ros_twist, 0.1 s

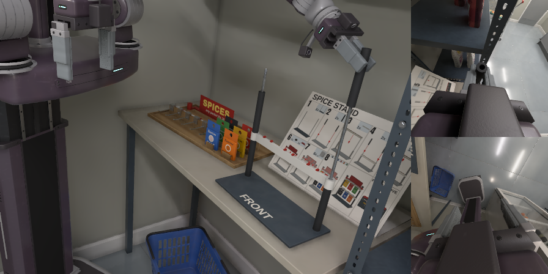R 298 -186 417, 0 1 -100, 0 -100 -1, 94. L 737 179 454, 75 -45 -49, -51 -86 1, 19. Base. Camera 795 -683 601, -40 82 -41, 88 47 10

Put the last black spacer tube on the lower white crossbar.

right_twist: {linear: {x: 0.000, y: 0.000, z: 0.000}, angular: {x: 0.00, y: 0.00, z: 0.00}}
right_gripper: {position: 0.094}
left_twist: {linear: {x: -0.002, y: 0.002, z: -0.055}, angular: {x: 0.00, y: 0.00, z: 0.00}}
left_gripper: {position: 0.000}
cmd_vel: {linear: {x: 0.000, y: 0.000}, angular: {z: 0.00}}
